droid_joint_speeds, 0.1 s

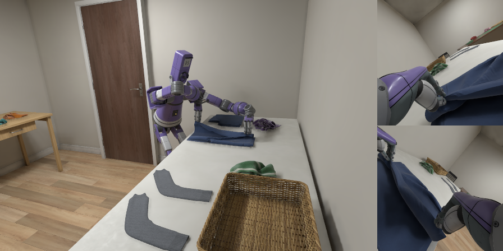R joints 145 -6 -103 119 -98 114 -29, 392 38 884, 15 -18 -97, 82 -52 22, 0, tips 14 44 123, 21 48 125, 5 50 127, -12 47 122. L joints 96 35 -41 52 101 -52 -53, 739 215 837, 30 -35 -89, -66 60 -46, 0, tips 16 -36 124, 22 -49 125, 3 -47 125, -12 -47 122. Torso joints 288. Base. Camera 1892 -884 1393, -84 46 -30, 49 87 -5

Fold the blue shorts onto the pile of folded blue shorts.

[-0.19, -0.33, -0.24, -0.16, -0.08, 0.03, 0.24, 1.00, 0.000, 0.000, 0.000, 0.000, 0.000, 0.000, 0.000, 0.000, 0.000, 0.000, 0.000, 0.000, -0.09, -0.06, 0.15, -0.17, 0.18, -0.08, -0.42, 1.00, 0.000, 0.000, 0.000, 0.000, 0.000, 0.000, 0.000, 0.000, 0.000, 0.000, 0.000, 0.000, 0.000, 0.000, 0.000, 0.00]
